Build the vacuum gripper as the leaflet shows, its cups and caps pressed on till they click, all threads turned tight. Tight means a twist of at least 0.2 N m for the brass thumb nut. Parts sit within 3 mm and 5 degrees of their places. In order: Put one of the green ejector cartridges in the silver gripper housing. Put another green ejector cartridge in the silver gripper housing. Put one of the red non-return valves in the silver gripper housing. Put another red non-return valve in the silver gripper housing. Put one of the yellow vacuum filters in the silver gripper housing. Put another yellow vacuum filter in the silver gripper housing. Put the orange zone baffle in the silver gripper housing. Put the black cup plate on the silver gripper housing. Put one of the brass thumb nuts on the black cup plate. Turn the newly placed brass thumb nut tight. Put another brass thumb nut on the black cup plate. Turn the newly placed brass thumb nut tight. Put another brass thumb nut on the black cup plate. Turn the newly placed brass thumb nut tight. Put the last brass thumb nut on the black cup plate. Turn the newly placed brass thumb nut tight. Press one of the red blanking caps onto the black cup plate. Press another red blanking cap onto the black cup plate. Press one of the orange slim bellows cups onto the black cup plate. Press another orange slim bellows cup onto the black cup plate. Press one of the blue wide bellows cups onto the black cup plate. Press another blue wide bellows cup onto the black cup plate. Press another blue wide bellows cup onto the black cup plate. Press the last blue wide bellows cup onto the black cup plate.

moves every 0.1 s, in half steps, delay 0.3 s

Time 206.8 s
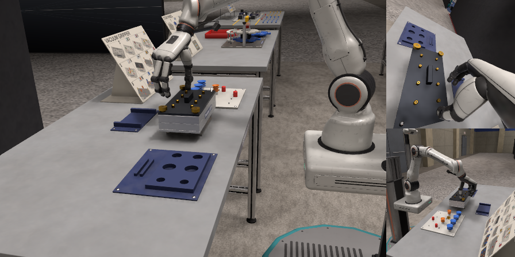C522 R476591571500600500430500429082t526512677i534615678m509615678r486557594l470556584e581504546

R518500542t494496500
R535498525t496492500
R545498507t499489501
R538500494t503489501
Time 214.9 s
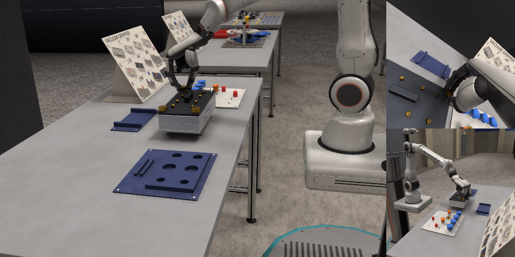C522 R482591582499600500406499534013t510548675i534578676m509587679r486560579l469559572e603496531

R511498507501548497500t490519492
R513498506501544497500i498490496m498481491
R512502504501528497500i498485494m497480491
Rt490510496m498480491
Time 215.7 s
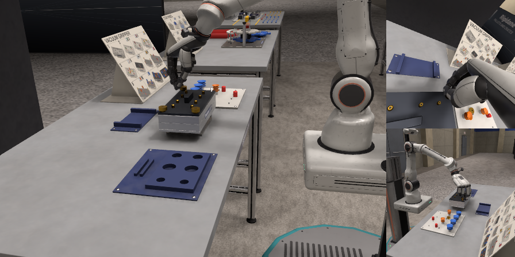C522 R481591582498600500429499570000t536570669i532581678m508584678r486561579l469559572e603496530

Rt489481506i501504499m499502498r500498505l501498505
Rt487470508i501511500m500509499r500497512l501497511
Rt487469508i501511500m500510500r500498507l501498506
Rt485467508m500509501
Rt484476503m500503500r500500503l500500503
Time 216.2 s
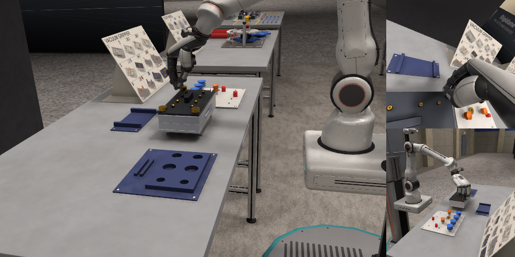C522 R481591582498600500429499570000t537569669i533584677m509585677r486560583l469557575e603496530

R503500501t494494500l500500503
R502496499t497500500i500499500m500498500
R502482499t500504500r500499502l501500502
R503466503502498499500t501504500r500499502l501500501
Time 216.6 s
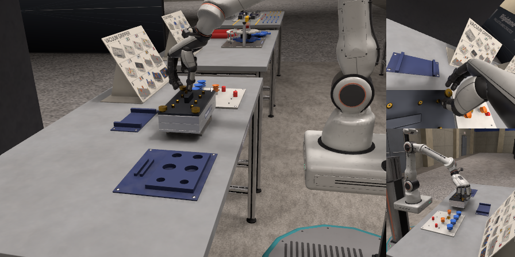C522 R482591583499600500429500570038t520535677i534594678m509595678r486558590l469556582e603496529

R507462508500490500500t502504500
R513470517500482500500
R516480526500472500500
R522488530499466498500
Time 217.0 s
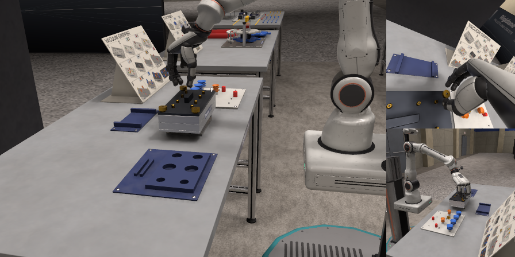C522 R483588583500600501429499570034t519537677i534593678m509593678r486557593l470556585e604496529

R523492534498464501500
R524494536498464501500
R524498536498462501500
R523500534498462501500
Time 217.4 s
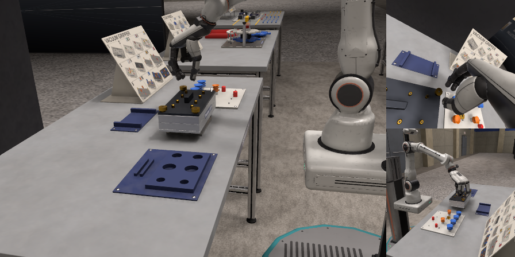C522 R486583588501600501415500552031t521540677i534593678m509593678r486557594l470556585e606496529

R524500536501462502500
R525500540500458500500
R528502541498456501500
R530504546498452501500
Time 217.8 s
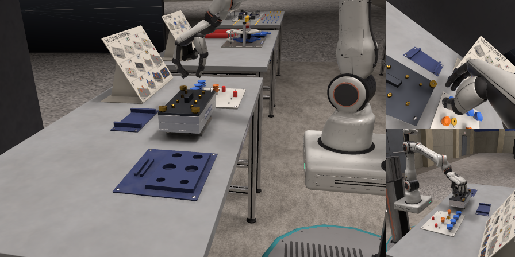C522 R491582596500600500403500526031t521540677i534593678m509593678r486557594l470556585e605496531

R534510551500446500500
R536516555499440498500
R539526558497436499500
R539538558497438497500
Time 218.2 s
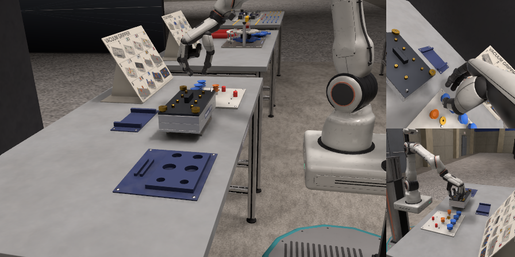C522 R497583606499600501400499491031t521540677i534593678m509593678r486557594l470556585e600497538

R534556551499446496500
R527566537499458496500
R516558520499476496500
R507540506
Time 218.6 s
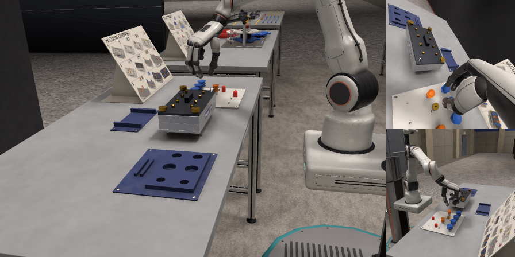C522 R504589618498600501415499447031t521540677i534593678m509593678r486557594l470556585e591503555

R504518499
hold
hold
hold
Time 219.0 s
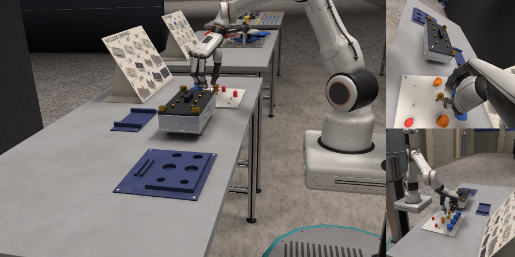C522 R507600622499600500424499435031t521540677i534593678m509593678r486557594l470556585e585510566

hold
hold
R501498497
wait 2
R501516497
R504534499
R504546499
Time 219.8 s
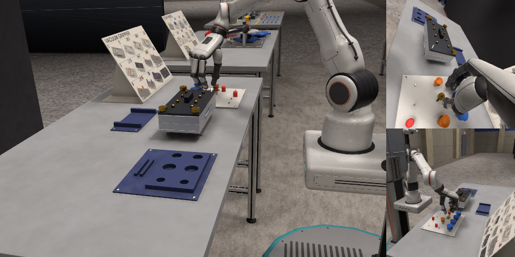C522 R507600622500600500424500435031t521540677i534593678m509593678r486557594l470556585e585509565

R502544499
R501534497
R501524497
R501510497
